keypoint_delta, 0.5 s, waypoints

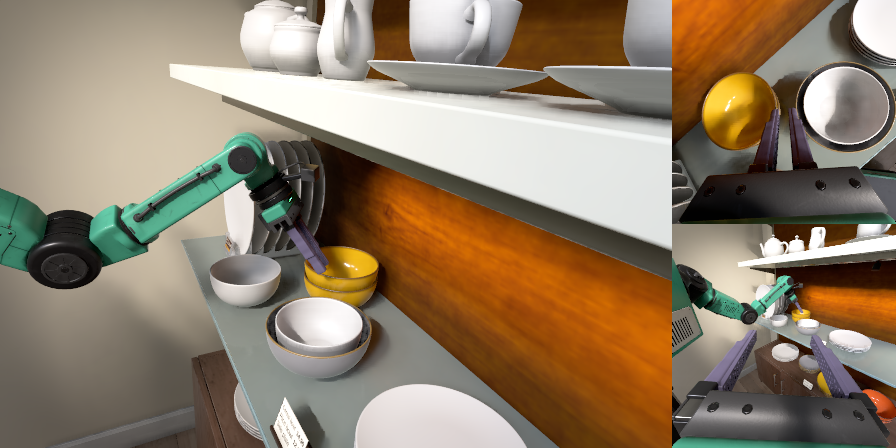R -318 178 93, 30 7 95, 95 10 -31, 80. L -6 324 675, 57 82 0, -16 11 -98, 13. Camera 1351, 2 34 94, 100 -7 0

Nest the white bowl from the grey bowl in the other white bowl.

R500500499500500501500500501 L455506377474505462494506455
